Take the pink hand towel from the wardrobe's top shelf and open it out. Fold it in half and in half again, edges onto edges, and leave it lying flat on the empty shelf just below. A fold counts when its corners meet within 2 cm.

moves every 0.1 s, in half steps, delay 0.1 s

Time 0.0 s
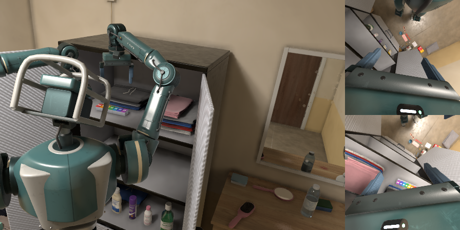C524 R445593533501600499408501462110e499567489 L410607490500600500408500462110e351568446

hold
L490500499503504499500
L475500501506508494500
R487502494496502501500 L450502499514514490500
R469506484491506501493e488506519 L427502498519520485500
R442512472482512503500e476514537 L411500498523526480500
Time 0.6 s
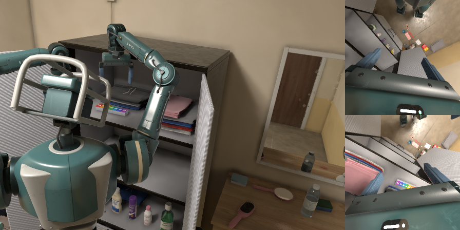C524 R441593530500600495407498464103e497567490 L399607490510599510404512474110e338571441

R419518458472518504493e461520551 L400500498526530477500
R402522445463522503500e445518548 L394502497528532477500
R395520432456524501493e434512536 L392500496528532477500
R398514423449524497500e427508526 L395498495528532477500
R404508416442524491495e426510521 L395498495528532477500
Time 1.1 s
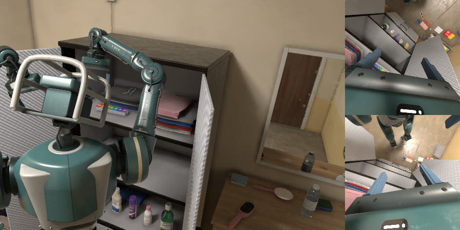C524 R418598516496593464402490484089e483571500 L374607489533590527406533505110e309591425

R421502423445522487500e435514520 L401500495525530480500
R443494441454516488497e451514516 L416500495522524484500
R464490453462512488500 L440498496517518486500
R478488464468508488494 L461498496511512491500
R481486467469506486500 L477498499506508495500
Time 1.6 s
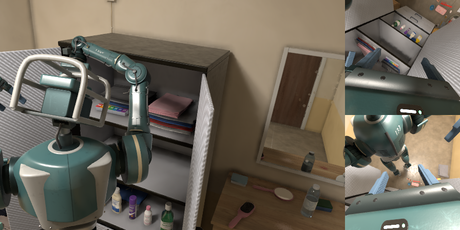C524 R404596499499570429400500502075e470574505 L354607487553578534416544531110e299607413

R480484469467504484500e477542541
R482480469464504482500e480564559
R489478476465502483492e478578564
R495478484473502485500e477582560
R497480491477502487500e480572546
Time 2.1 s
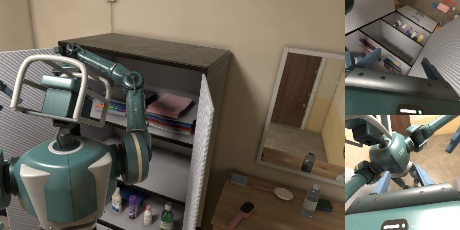C524 R400592493506549413401515502067e464590518 L353607487553578533416544532110e299608413

R498482493477500487500e478558531
R499484491477498487500e474552523
R499484491479496487494e476544516
R501478496474496484500e474550515
R505470504467494479500e466566517
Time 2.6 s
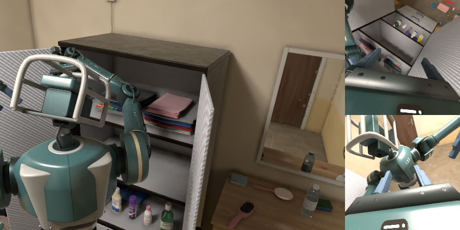C524 R400587491512529405404527496061e457604523 L353607487553578533416544532110e299608413

R506468508464490474500e454578513
R510470514464484474493e446580506
R515470526462480474500e446584498
R518472537461480471494e463570497
R523474549461476471500
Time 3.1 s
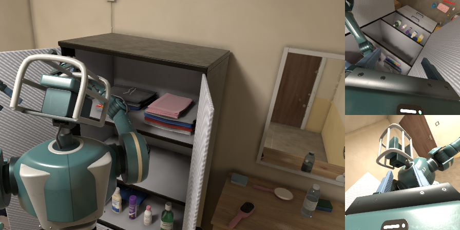C524 R403578498529487405417545468048e446624525 L353607487553578533416544532110e299608413

R529476561459470471500 L500500500
R527482556465472477500
R518490543474480484500
R509494524486490491500
R504496508495496496497
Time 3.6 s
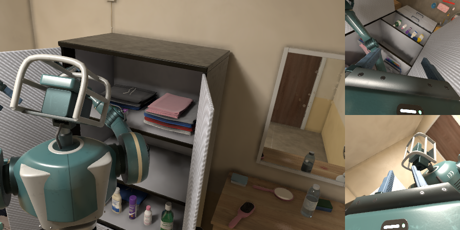C524 R408575509541461418432547444048e444632525 L353607487553578533416544532110e299608413

hold
hold
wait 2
R500502500 L500502500
R500510500e500508500 L500508500e501506496
R500522500e500520500 L500520500e501518496
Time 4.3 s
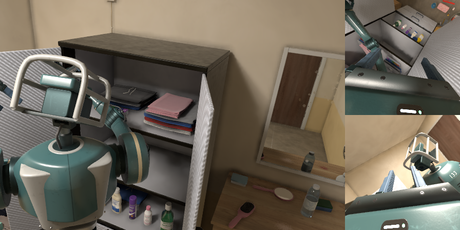C524 R408576508541461418432547444045e444633525 L353608487553578533416544532110e299608412

R500532500e500532500 L500532500e501534498
R500542500e500542500 L500544500e500544500
R500554500e500552500 L500554500e499552497
R500560500e502556501 L500560500e497554497
R499548502e500546500 L499548502e499546497
